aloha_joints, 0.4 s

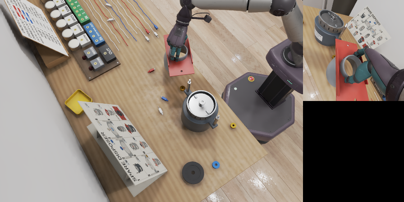R joints 31 40 -18 63 50 76 -89, 575 -296 203, 0 1 -100, 84 54 0, 79, tips 16 1 125, 24 94 126, 5 95 125, -10 42 56, -22 42 51. Torso joints 595. Base. Camera 1023 260 1207, -18 -37 -91, -85 53 -5
[0.542, 0.701, -0.322, 1.092, 0.874, 1.318, -1.550, 0.82, 0.016, 0.001, 0.125, 0.024, 0.094, 0.126, 0.005, 0.095, 0.125, -0.010, 0.042, 0.056, -0.022, 0.042, 0.051, 0.595, 0.000, 0.000, 0.000]

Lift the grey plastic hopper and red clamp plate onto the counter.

[0.559, 0.773, -0.287, 1.231, 0.922, 1.130, -1.664, 0.67, 0.017, 0.051, 0.117, 0.021, 0.068, 0.125, 0.006, 0.066, 0.121, -0.011, 0.043, 0.055, -0.021, 0.041, 0.052, 0.595, 0.000, 0.000, 0.000]
